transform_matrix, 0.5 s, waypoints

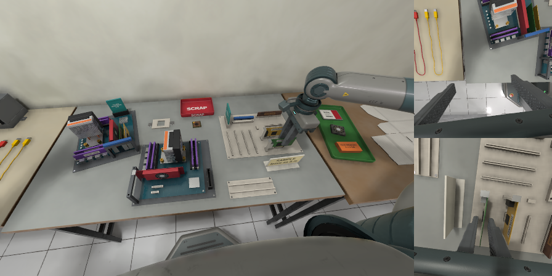R 444 -400 61, 0 0 -100, 100 -10 0, 22. L 426 491 307, 0 0 -100, 3 -100 0, 128. Base. Head -12 52. Camera 127 -15 565, 61 -12 -79, -20 -98 0
right matrix: 0.100 0.995 0.002 0.444 0.995 -0.100 -0.003 -0.400 -0.002 0.003 -1.000 0.061; gripper: 0.022
left matrix: 1.000 0.027 -0.001 0.426 0.027 -1.000 0.003 0.491 -0.001 -0.003 -1.000 0.307; gripper: 0.128
base: 0.000 0.000 0.000
head: -0.201 0.902

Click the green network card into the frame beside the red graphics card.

right matrix: 0.100 0.995 0.003 0.444 0.995 -0.100 -0.003 -0.400 -0.003 0.003 -1.000 0.060; gripper: 0.000
left matrix: 1.000 0.026 -0.001 0.426 0.026 -1.000 0.001 0.491 -0.001 -0.002 -1.000 0.307
